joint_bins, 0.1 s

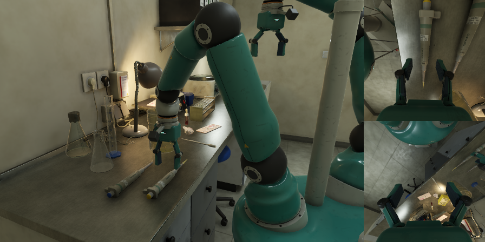R joints -56 22 61 -12 113 53, 303 15 1298, 0 0 -100, 0 100 0, 96. L joints 22 -1 129 -28 49 -48, 313 365 970, -3 3 -100, 71 71 0, 56. Torso joints 542. Camera -384 580 1343, 89 -34 -30, -36 -93 -1

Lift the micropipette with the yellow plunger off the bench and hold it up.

128 128 129 128 128 128 255 130 134 132 123 119 133 149 128
